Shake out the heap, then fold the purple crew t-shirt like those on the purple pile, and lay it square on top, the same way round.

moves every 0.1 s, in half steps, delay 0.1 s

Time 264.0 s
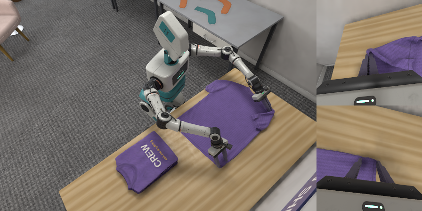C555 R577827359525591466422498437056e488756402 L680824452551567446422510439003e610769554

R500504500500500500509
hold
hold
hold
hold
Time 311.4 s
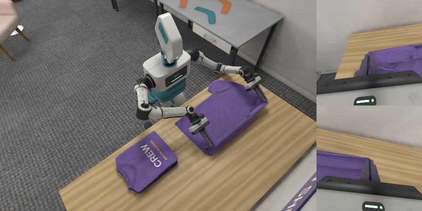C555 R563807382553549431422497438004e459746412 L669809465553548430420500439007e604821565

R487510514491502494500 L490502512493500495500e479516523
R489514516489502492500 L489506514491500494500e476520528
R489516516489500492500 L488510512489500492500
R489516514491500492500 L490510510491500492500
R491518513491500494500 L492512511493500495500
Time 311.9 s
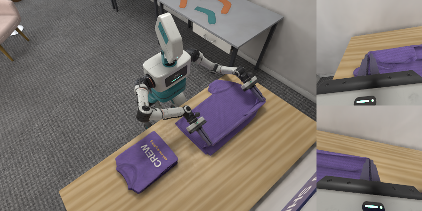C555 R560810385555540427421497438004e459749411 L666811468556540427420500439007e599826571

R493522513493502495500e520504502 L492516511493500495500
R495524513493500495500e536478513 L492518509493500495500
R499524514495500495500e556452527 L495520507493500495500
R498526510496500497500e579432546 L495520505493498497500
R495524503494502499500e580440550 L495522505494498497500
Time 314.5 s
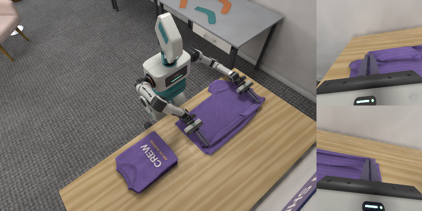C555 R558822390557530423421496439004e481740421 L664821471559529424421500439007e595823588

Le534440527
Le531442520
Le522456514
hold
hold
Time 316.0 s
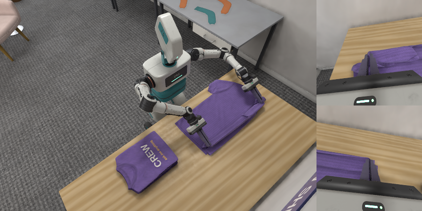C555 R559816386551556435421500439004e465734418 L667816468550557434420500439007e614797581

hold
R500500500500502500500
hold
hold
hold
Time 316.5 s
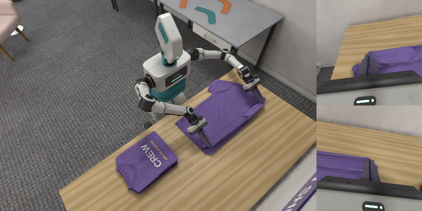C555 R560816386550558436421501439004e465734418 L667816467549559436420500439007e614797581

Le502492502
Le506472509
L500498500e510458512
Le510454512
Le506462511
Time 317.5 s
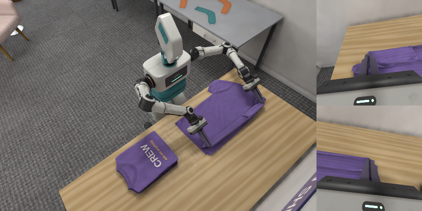C555 R560816386550558436421501439004e465734418 L667816467549559436421500439007e617783584

Le501476504
Le502478502
Le502478502
Le502478500
Le502476500
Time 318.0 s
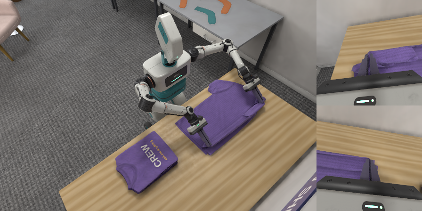C555 R560816386550558436421501439004e465734418 L667816467549558435421500439007e618775584

Re502500500 Le500478500
Re500500502 Le500478498
Re500502502 Le500478498
Le498476498
hold
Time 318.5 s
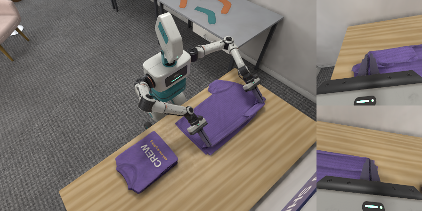C555 R560816386550558436421501439004e465734418 L667816467549558435421500439007e618770584

hold
hold
hold
hold
R500498500500494502500 L500500500502506498500
R500496498499486506500e475506491 L502498498504514499500
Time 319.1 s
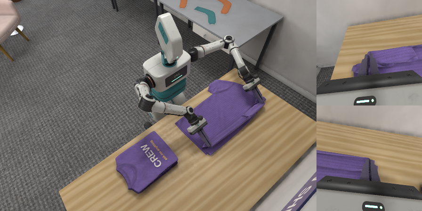C555 R560816386550558436421501439004e465734418 L667816467549559435420500439007e618768584

R500492498499478508500e460512486 L502494498505520497500
R501490496499474508500e452514485 L503492496507524495500
R503490496498470510500e453512489 L502494498507526495500
R503492496498470510500e459510492 L502494498507528495500
R500492498498470510500e462508495 L502494498507528493500
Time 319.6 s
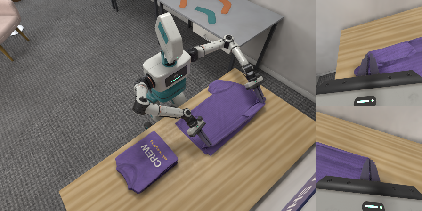C555 R560814385559562448437494422004e453737415 L667814467537561430410506458007e618767585

R500494500498470512500e468506496 L502494498507528493500
R500496500498470512500e474504497 L500498500507528493500
R500498500496468509500e478504498 L500498500507528493500
R500498500495470507500e478508496 L500498498506528491500
R500500500491470506500e479514494 L500500498504528491500
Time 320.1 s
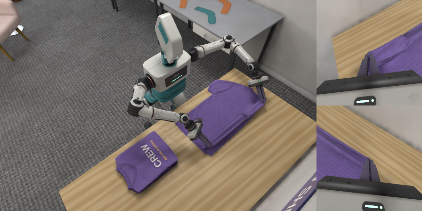C555 R560812385566566464462487408004e446739414 L668813466521564426402513483007e618767582

R500500500487470506500e479518494 L500500500502526488500
R498500502487470504500e479522494 L502500502500526488500
R498500502487470504500e479524492 L502500502500526488500
R498500500487470506500e481528490 L502500500501526486500
R498502500487470506500 L500502500501526486500
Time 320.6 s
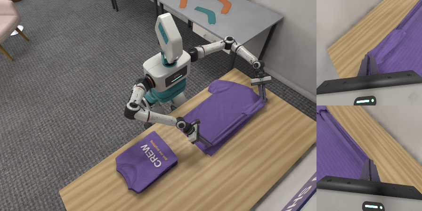C555 R560812385571565474486477404004e442743412 L668813466510563423403522505007e619768581

R498502500485470503500 L500502502502526488500
R498502502485470503500 L502502502502526488500
R498502502487470504500 L502500502501526486500
R498502502487470504500 L500502502501526486500
R498502502485470503500 L500502502502526488500
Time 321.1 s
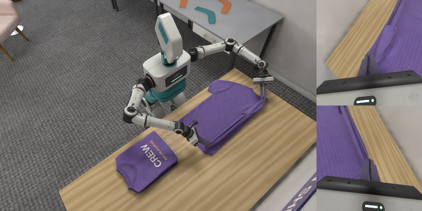C555 R560813386574566486513466407004e438751410 L668814467499563423410533528007e620769577

R498502502485470505500 L500504502502526488500
R497502504485470505500 L500502502501524486500
R498502502483472503500 L500502502499522484500
R498504500482474501500 L500502502497522481500
R498506502480474498500 L500504502496522481500
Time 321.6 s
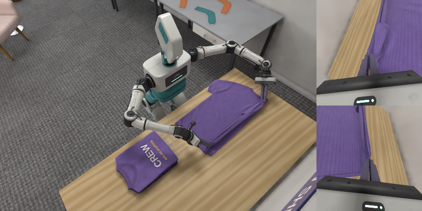C555 R559813386575567499540454421004e438759409 L667814467488564424426545549007e622771570

R497504504480474498500e496510499 L499506504496522481500e501498492
R496506501480474500500 L499506504497522481500
R496506501482474501500 L499504504497522481500
R497508504482474499500 L499506504497522481500
R497508504480474498500 L497506504496522481500
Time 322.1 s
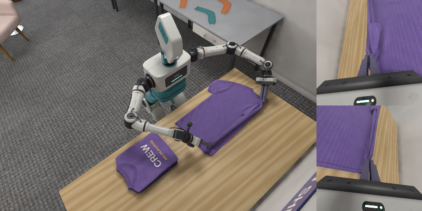C555 R559815387575566506556441442004e437763408 L667815467483564425446558561007e622771568

R495510503480474500500 L497508506496522481500
R495510503482474501500 L497508506497520481500
R497506504486480499500 L499506504499516484500
R498506502490486500500 L500504502498512489500
R498502502494492501500 L500504502499508494500
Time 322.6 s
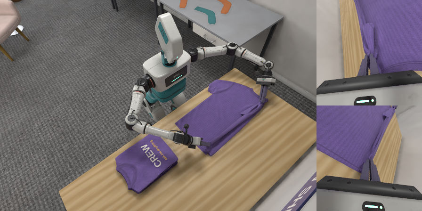C555 R558817388574566511565433464004e438766408 L666817468480564426467567567007e622772567

R500502500
hold
L502498500
hold
hold
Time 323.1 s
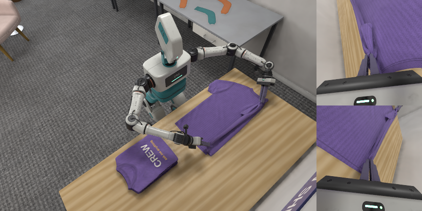C555 R558817388574567512566433468004e439767408 L666817468479564426471568568007e622772566

R500502502496496499500 L500502502498502498500
R499504504492492499500 L500504502497506493500
R499508506488486500500 L499508504498510489500
R499510508484484499500 L497508504497514485500
R500512510482482497500 L495510503497516485500
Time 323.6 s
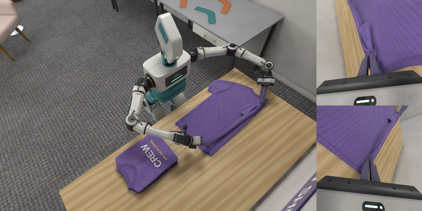C555 R558819389573567513568430477004e439768408 L665819469479564426478570568007e622773567

R498514510484482497500 L495512505497516485500
R498518510484482497500 L495514503495516485500
R500518510484482497500 L495514503495514485500
R500514508486486497500 L495512503496512487500
R499510504490490498500 L498510502498508491500
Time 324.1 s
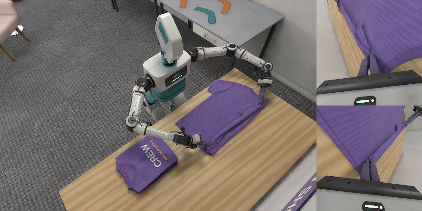C555 R558823392573567515568426499004e438771408 L664822470477564427498575566007e622775567

R500506502494494501500 L500506502499504496500
L500502500
R500500500
hold
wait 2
R498500502500498500500 L500500502
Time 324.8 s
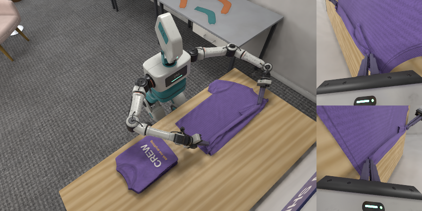C555 R558824393572567515567426504004e438771408 L664823470477564427502575566007e622775568

R493502505 L497500504500502498500
R490502508 L497502506
R488502512498498500500 L497502506499502496500
R488500512 L497502507
R488500512498496500500 L497502507500502498500
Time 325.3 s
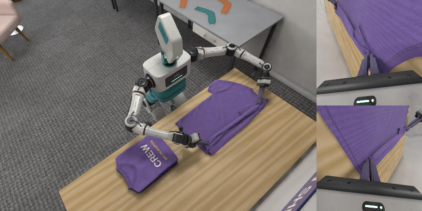C555 R556824395573567516567426506004e436772408 L663823471477564427504576565007e622775569

R488502508 L497502506500502498500
R493502507 L497502504500502498500
hold
R498500502
hold
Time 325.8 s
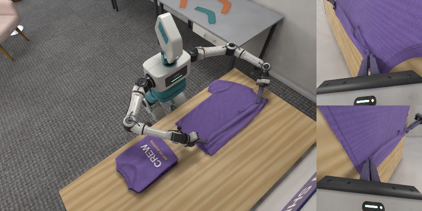C555 R554825397572567517567426507004e434772408 L662823472477565427506576565007e621775571

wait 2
R500498498500500500522 L500498500500500500519
R500496498 L500496500
R500494500 L500494500
R500494500 L500494500
R500494500 L500494500
R500494500 L500494500
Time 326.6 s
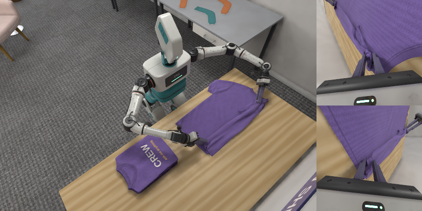C555 R554823396572567517567426507026e433771408 L662822472477565427506576565026e621775571

hold
R498498500 L500498502
R492496499 L503494507
R484488497 L505488515
R476480496 L508480524
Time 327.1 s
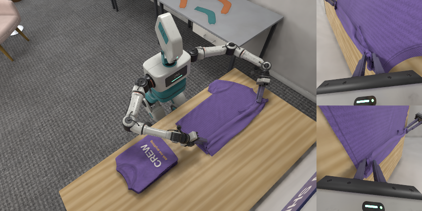C555 R552822396572567516567426507026e432771409 L662821473477565427506576565026e621774572

R474472495 L509474528
R474466495 L508468524
R478462496 L506464522
R482460497 L505460517
R488460498 L504460513
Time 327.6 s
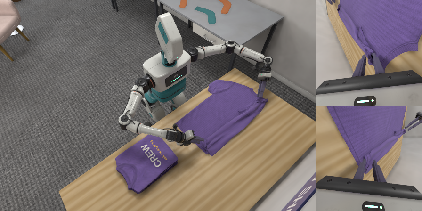C555 R546815395573567516567426507026e427769410 L664814479477564427506576565026e621772575

R492468499 L503468507
R496476497 L501476504
R498488500
R500496500 L502496500
hold
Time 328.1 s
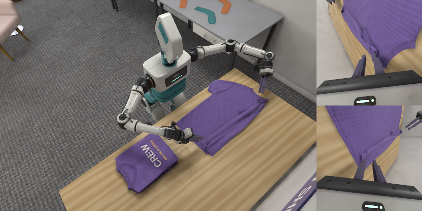C555 R544807394572567517567426507026e426767411 L665806481477565427506576565026e621770575

hold
R495502507499500506500e502486500 L498500500504496501500
R489502514500502512503 L498500500512490500504
R483500523499504518500 L496498499520484502500
R476504530499506524505 L496498499524480503507e501474496
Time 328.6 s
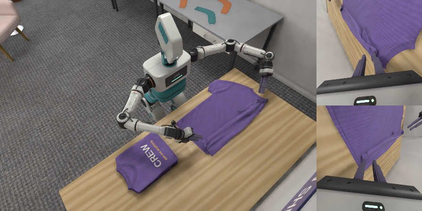C555 R543807396570570516570429507026e426764411 L665806481479567429503573568026e621769575

R474504532499506528500 L496500501526480503500
R474502532501506529507 L495498503526478503504
R476500532501504529500 L494498501526478505500
R473502534499504528500 L496498501526478505503
R473502534499506528500e520464502 L496498501528480503500
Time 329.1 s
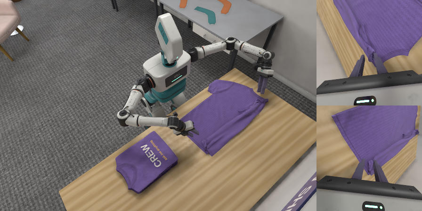C555 R537808404551585512586448503033e429758411 L664806481489582444486555583036e621764573

R474502532499506526504 L494496501528480503500
R474502532501506527500 L493496503526478503500
R472502531501506529500 L495498503526478503505
R471500533499504528500 L495496503526478503500
R474498532499504526503 L493494503526478503500
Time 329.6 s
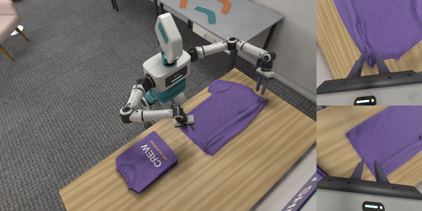C555 R529808413528596509596472498037e435750411 L662805482496593465467532589044e621758565

R479498525500504522500 L493496503522482502500
R484498517501504516500 L496498501514488501500
R492500511 L498498502508494501500
hold
hold
